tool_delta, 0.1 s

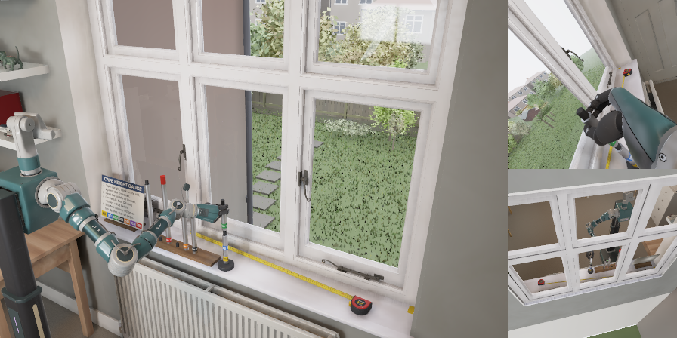R -148 909 1721, 49 31 81, 86 0 -52, 19, tips 15 31 124, 24 64 125, 6 65 125, -10 43 56, -22 42 51. Base. Camera 1233, 0 39 92, 100 1 0

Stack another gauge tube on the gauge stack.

R495500502500500500485t503529488i498487496m499485493r500500500l500500500 B500500500
